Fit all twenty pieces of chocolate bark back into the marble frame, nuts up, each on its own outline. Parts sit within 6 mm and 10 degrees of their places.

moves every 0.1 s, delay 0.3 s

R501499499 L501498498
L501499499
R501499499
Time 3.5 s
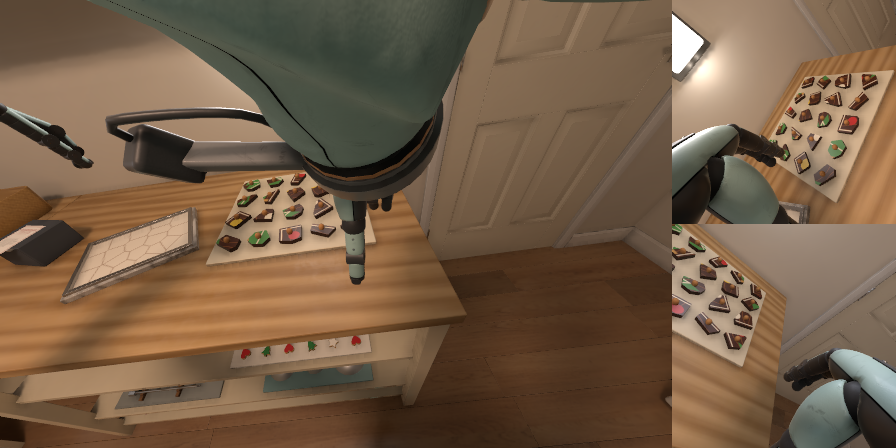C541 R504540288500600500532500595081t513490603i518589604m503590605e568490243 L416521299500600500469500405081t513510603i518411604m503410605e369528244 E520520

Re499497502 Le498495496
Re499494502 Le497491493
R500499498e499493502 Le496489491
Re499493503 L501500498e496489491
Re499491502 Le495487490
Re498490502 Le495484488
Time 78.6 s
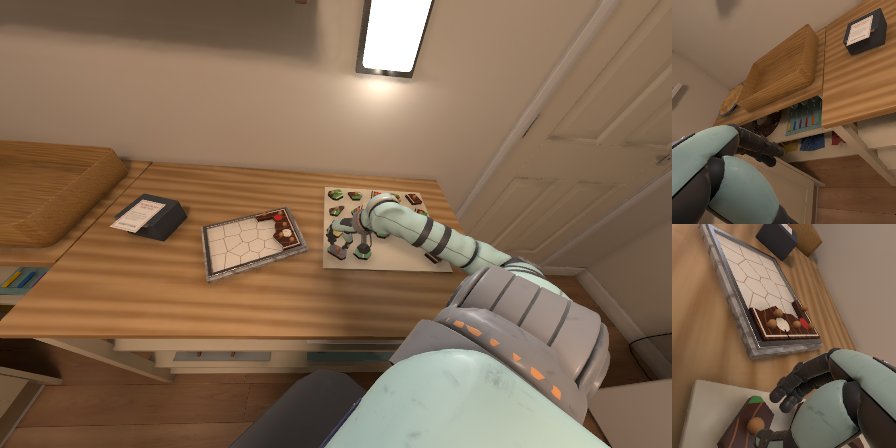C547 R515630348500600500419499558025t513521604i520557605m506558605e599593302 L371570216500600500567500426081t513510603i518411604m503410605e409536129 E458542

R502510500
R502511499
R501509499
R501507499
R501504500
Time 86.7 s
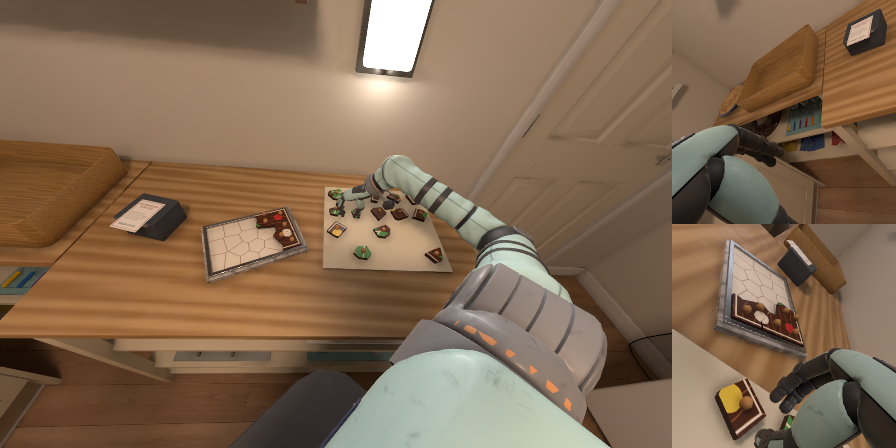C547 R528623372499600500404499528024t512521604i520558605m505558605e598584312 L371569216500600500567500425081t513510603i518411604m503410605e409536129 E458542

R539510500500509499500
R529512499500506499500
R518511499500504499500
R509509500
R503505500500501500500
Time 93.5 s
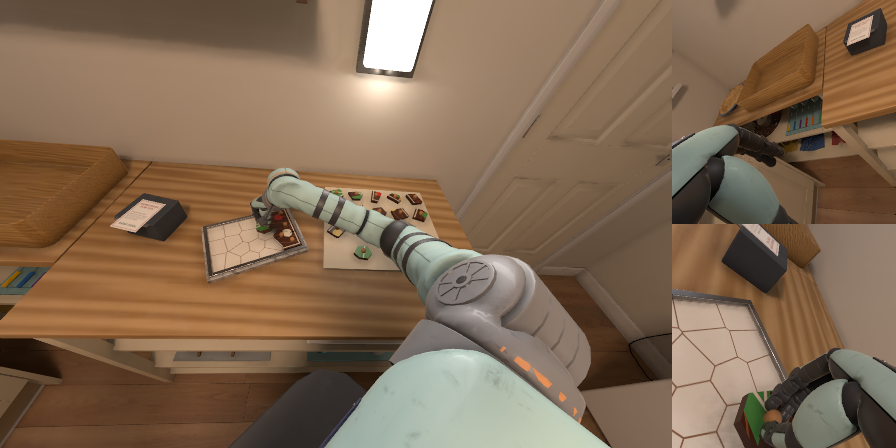C547 R458628362500600500421500561008t512528604i520548605m505548606e547598327 L371569216500600500567500426081t513510603i518411604m503410605e410537128 E458542

R501509499
R501507499
R501505500
R502503501
R502502502
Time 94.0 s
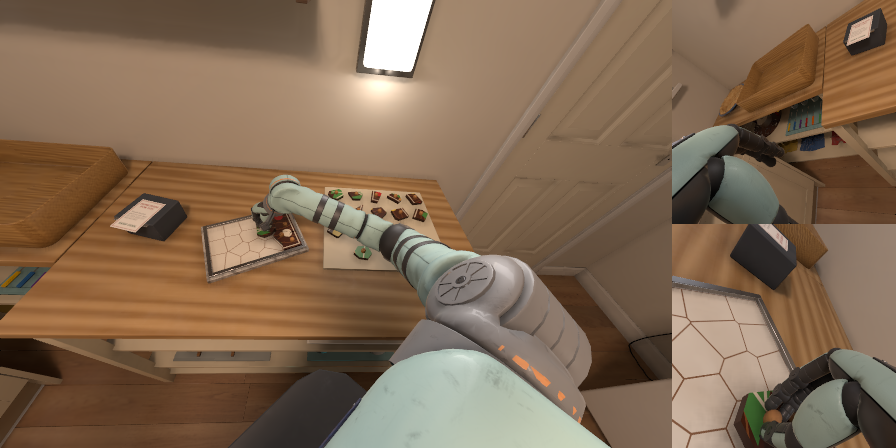C547 R458634363500600500420500560008t512528604i520548605m505548606e547599326 L371569216500600500567500426081t513510603i518411604m503410605e410537128 E458542

R502501502
R502500501
hold
hold
Rt501505499i499498499m500497499
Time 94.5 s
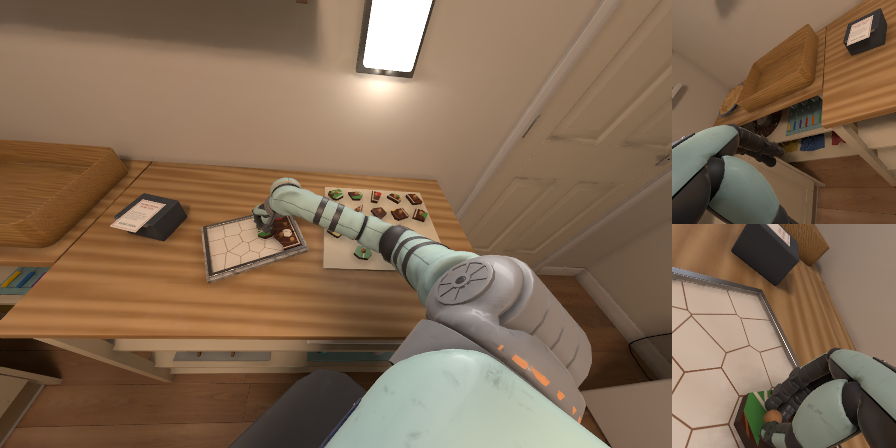C547 R458636363500600500420500560008t512528604i520548605m505548605e547600326 L371569216500600500567500426081t513510603i518411604m503410605e410537128 E458542

Rt500502500i500499500m500499500
Rt500499500i500501500m500501500
Rt500499500i500501500m500502500
R501499500t500498500i500502500m500503500
Rt500497500i500503500m500503500
Rt500494500i500508500m500508500
Rt500492500
Rt501492500i500506500
Rt501494500
R501498500t501497500
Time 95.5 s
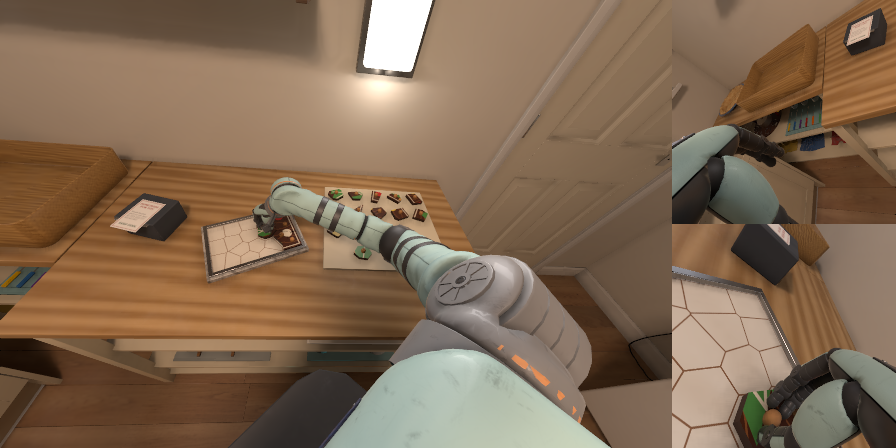C547 R459636364500600500420500560021t512522604i520555605m505555605e547600326 L371569216500600500567500426081t513510603i518411604m503410605e410537128 E458542

R501494500t500502500
R502488500t500504500
R503481500
R506476500500501500500
R516477501500505500500
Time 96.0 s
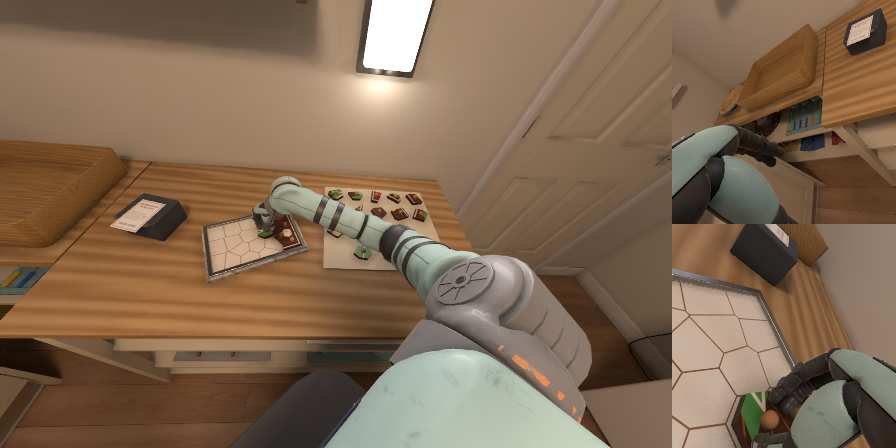C547 R459633364500600500420500560026t513518604i520557605m505557605e547599326 L371569216500600500567500426081t513510603i518411604m503410605e410537128 E458542

R526480503500508500500
R537487504500511500500
R544493505500514500500
R549496506500516500500
R551498506500516500500
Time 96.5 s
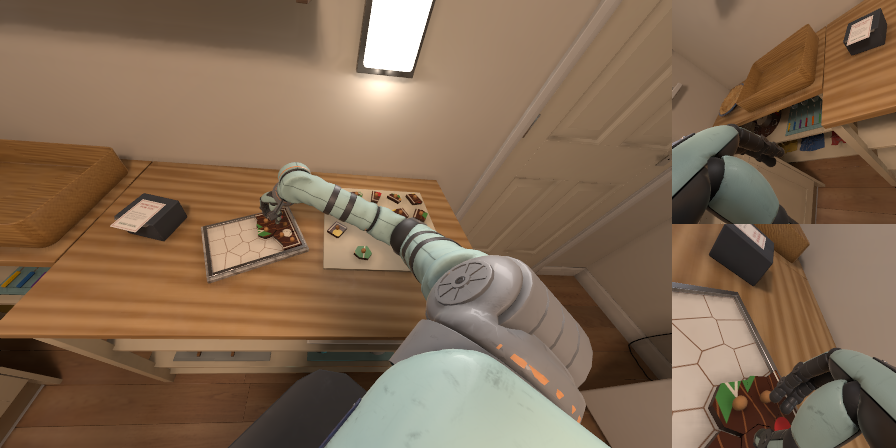C547 R470623365500600500427500569024t513521604i520558605m505557605e556596328 L371570216500600500567500426081t513510603i518411604m503410605e410537128 E458542

R552500507499516500500e536497487
R552502507499516499500
R549505506500516499500
R545507505500515499500
R536510504500511499500
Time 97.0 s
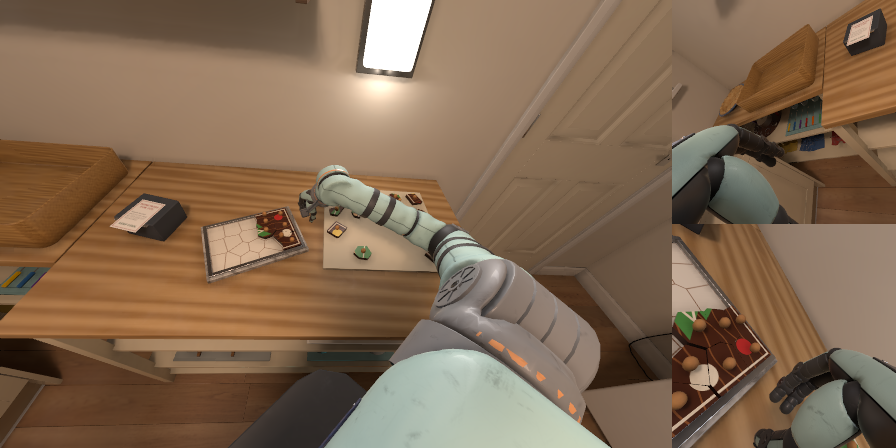C547 R497623368499600500451500587024t513521604i520558605m505557605e577593322 L371570216500600500567500426081t513510603i518411604m503410605e409537128 E458542

R526512503500508500500
R516511502500505500500
R509509500500503499500
R504505500
hold
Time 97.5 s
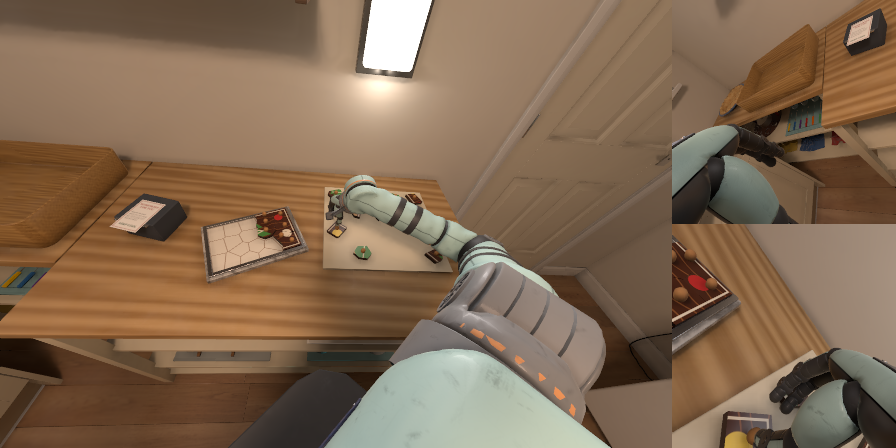C547 R513629371499600500468500595024t513521604i520558605m505557605e588593315 L371569216500600500567500426081t513510603i518411604m503410605e409536129 E458542

hold
hold
R501505500
R501512500
R501512499
R501510499
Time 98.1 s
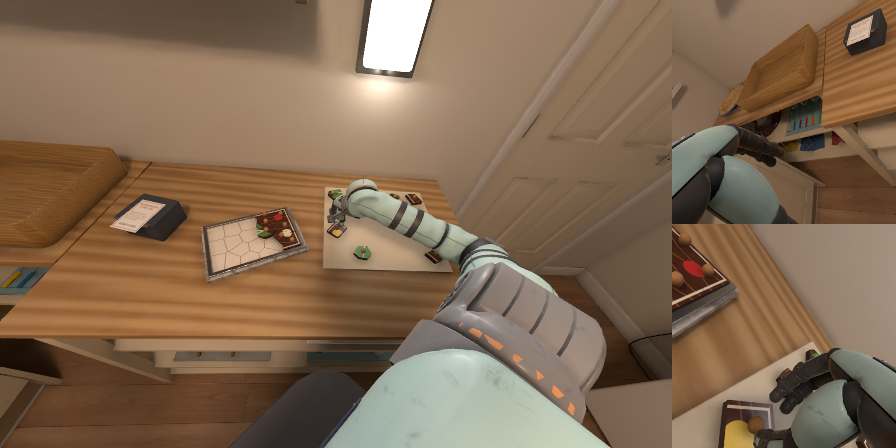C547 R514631371500600500469500595024t513521604i520558605m505557605e588594314 L371570216500600500567500426081t513510603i518411604m503410605e409536129 E458542

R501507500
R500504500
hold
hold
Rm501500500
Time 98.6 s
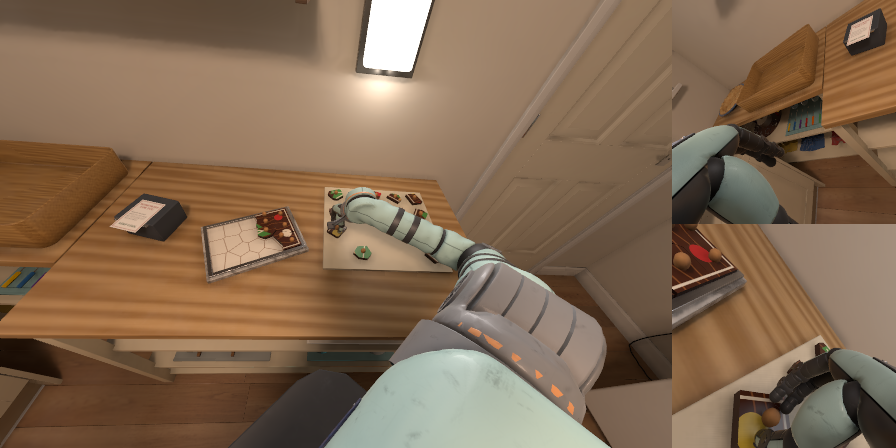C547 R515637371500600500469500595024t513521604i520557605m505557605e587596313 L371570216500600500567500426081t513510603i518411604m503410605e409536129 E458542

hold
R501501499t500502500i500498500m501498500
Rt500504500i500496500m500495500
hold
Rt500504500i500495500m500495500
Rt500505500i500496500m500495500
Ri500496500m500495500
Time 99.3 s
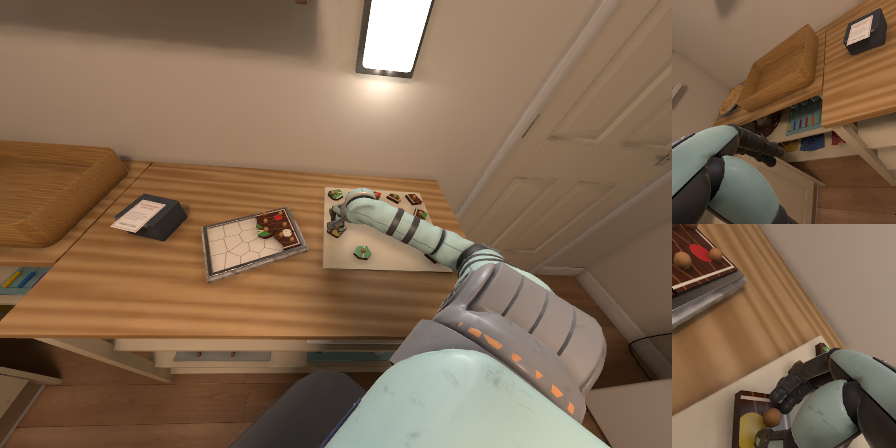C547 R514637371500600500469500595021t512521604i520556605m506555605e587596313 L371570216500600500567500426081t513510603i518411604m503410605e409536129 E458542

Rt500505500i500495500m499500500
Rt500506500
Rt500507500i500499500m500501500
Rt501508500
Rt501506498i499497499m500497499
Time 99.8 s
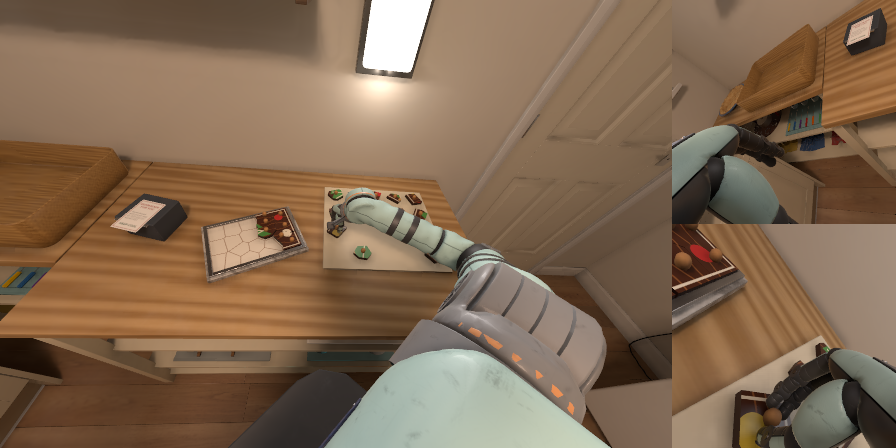C547 R514637371500600500469500595014t512524605i520550606m505551605e587596313 L371570216500600500567500426081t513510603i518411604m503410605e409536129 E458542

Rt501510496i499494498m500495498
R501501501t501512496i499493498m500494498
R501496500m500495498
R501489499t501510497
R498479499i499495498
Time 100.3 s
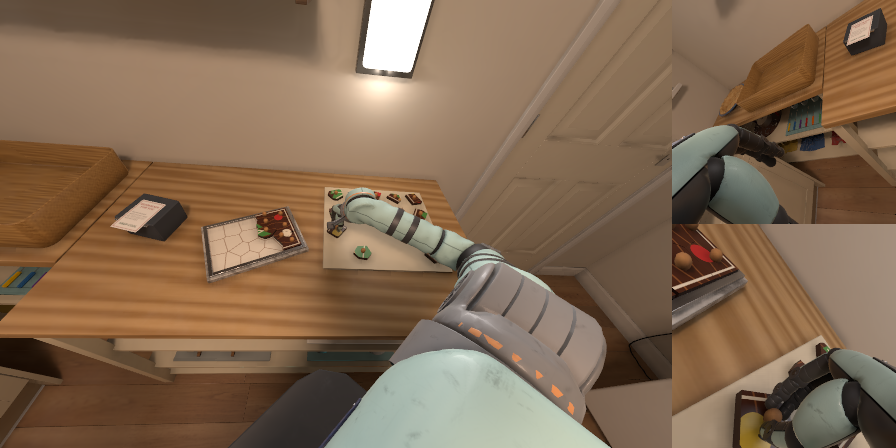C547 R514637371500600500469500595008t513528604i520548605m505549605e587596313 L371570216500600500567500426081t513510603i518411604m503410605e409536129 E458542

R495473498500498500500
R485474497500495500500
R474478497500492500500
R464485496500488500500
R456491494500485500500
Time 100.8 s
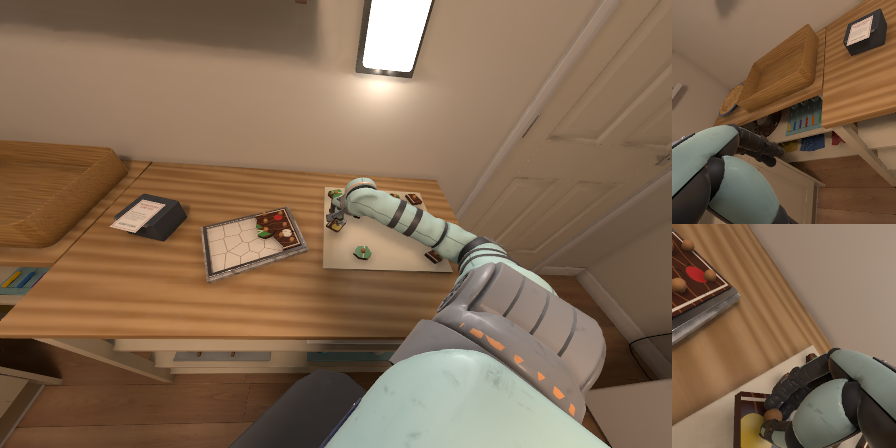C547 R511627370500600500466500594007t512529604i521548605m506549605e586593317 L371569216500600500567500426081t513510603i518411604m503410605e409536129 E458542

R451495493500484501500
R449497493500483501500
R448498493500483501500
R447498492500483501500
R447498492500482501500
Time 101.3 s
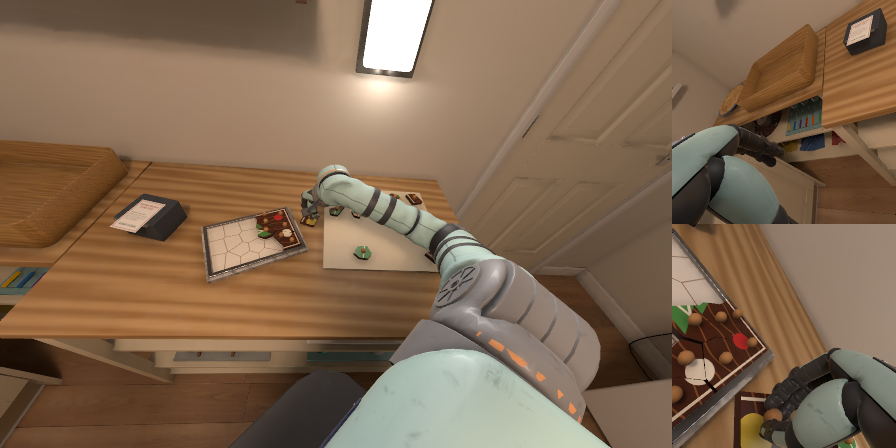C547 R487623368500600500442500581007t512529604i521548605m506549605e569594325 L371570216500600500567500426081t513510603i518411604m503410605e409536128 E458542

R448498493500482501500
R448499493500483501500
R448499493500483501500
R448499493501483501500
R448500493501483501500
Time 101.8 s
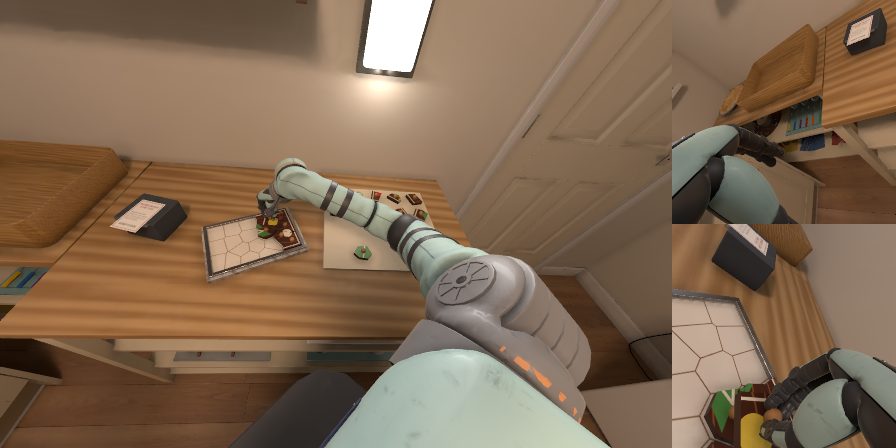C547 R457623364501600500419501558007t512529604i521548605m506549605e546594330 L371570216500600500567500426081t513510603i518411604m503410605e410536128 E458542

R451502493500484501500
R456504494500486501500
R465506495501488501500
R475508496501491501500
R486508497500495501500
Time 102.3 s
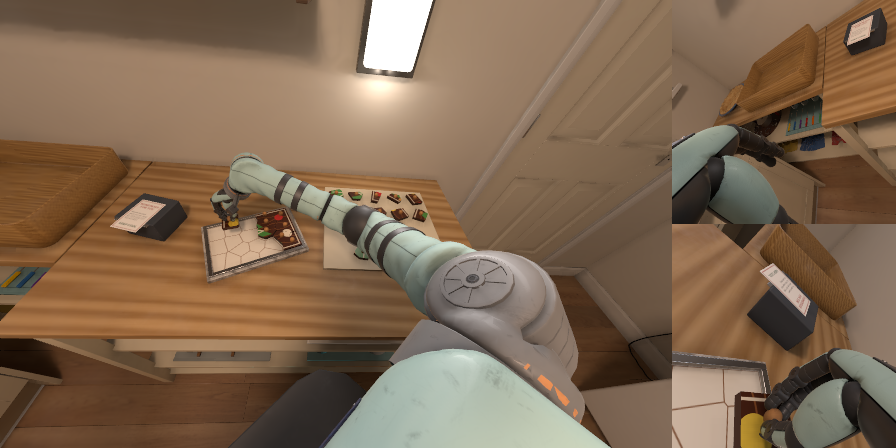C547 R430624361501600500405501531007t512529604i521548605m506549605e520589329 L371570216500600500567500426081t513510603i518411604m503410605e410537128 E458542

R493506499500498501500
R498503500
hold
hold
hold
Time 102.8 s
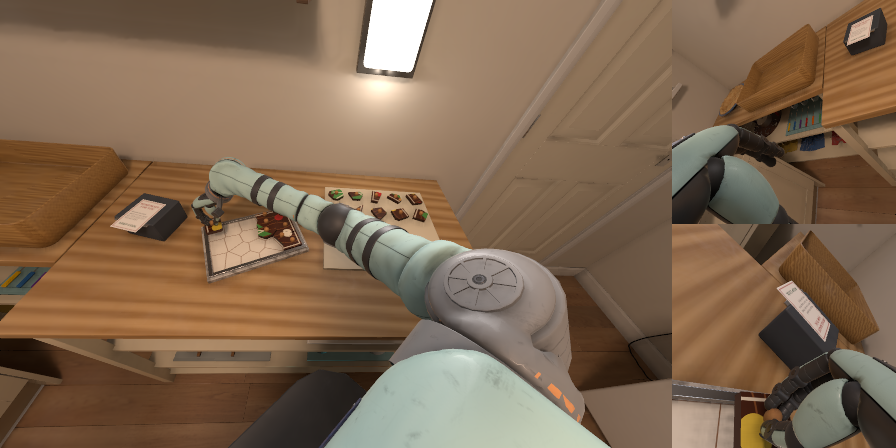C547 R421628360500600500402500521007t512529604i521548605m506549605e511586326 L371570215500600500567500426081t513510603i518411604m503410605e410537128 E458542

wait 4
R503502500500502500500t503509497i498494498m499495498
R503505500500504500500
R502507500
R502508500
R502508500
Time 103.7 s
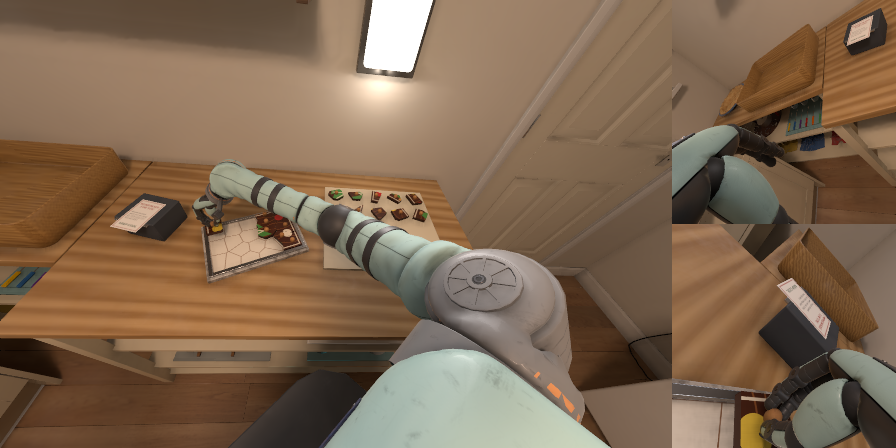C547 R422630360500600500403500525007t513529604i520548605m505549605e511587326 L371570216500600500567500426081t513510603i518411604m503410605e410537128 E458542

R502507499
R501505499t500509497
R500503500
R499501500
R498500501
